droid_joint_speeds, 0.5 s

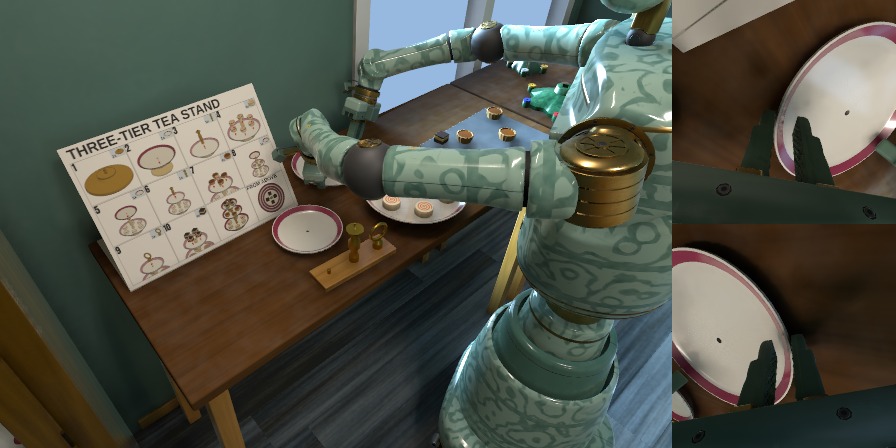R joints 87 21 -99 44 135 -71 44, 649 -155 27, 7 41 -91, -16 -89 -42, 15. L joints 88 13 -101 55 119 -61 73, 631 36 34, 14 -39 -91, 32 -85 42, 18. Torso joints 293. Base. Camera 119 848 752, 37 -64 -67, -87 -50 0

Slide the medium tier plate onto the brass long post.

[-0.03, -0.04, 0.01, -0.06, -0.01, 0.01, -0.03, 0.86, -0.07, -0.08, 0.02, -0.15, 0.00, 0.01, -0.08, 0.83, 0.000, 0.000, 0.000, 0.000]
